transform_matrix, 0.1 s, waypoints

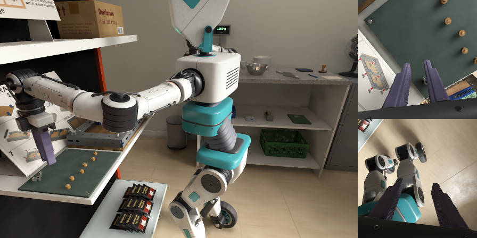R 231 -294 107, -26 14 -96, -49 -87 0, 56. L 342 621 47, 0 0 -100, -100 7 0, 26. Base. Camera -322 892 435, 47 -79 -40, -86 -51 -1
right matrix: 0.832 -0.491 -0.258 0.231 -0.470 -0.871 0.141 -0.294 -0.294 0.003 -0.956 0.107; gripper: 0.056
left matrix: -0.068 -0.998 0.002 0.342 -0.998 0.068 -0.001 0.621 0.001 -0.002 -1.000 0.047; gripper: 0.026
base: 0.000 0.000 0.000

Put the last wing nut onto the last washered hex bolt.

right matrix: 0.832 -0.490 -0.258 0.231 -0.470 -0.871 0.141 -0.294 -0.294 0.004 -0.956 0.108
left matrix: 0.161 -0.987 -0.002 0.336 -0.987 -0.161 -0.003 0.648 0.003 0.002 -1.000 0.043
